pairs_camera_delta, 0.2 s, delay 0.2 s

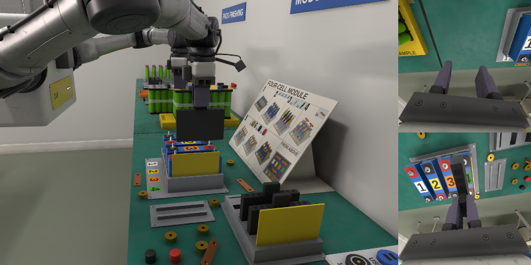R 4 -83 756, -2 95 31, 20 31 -93, 11. L -73 -186 1103, -2 95 32, -6 32 -95, 46. Base. Camera 1164, 2 -95 -32

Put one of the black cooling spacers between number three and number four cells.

R: position x=-19 y=+26 z=+29 rotation rx=+0.1 ry=-0.1 rz=+0.2 grip=-5 | L: position x=+0 y=+0 z=+0 | base forward=+0 left=+0 turn_left=+0.0
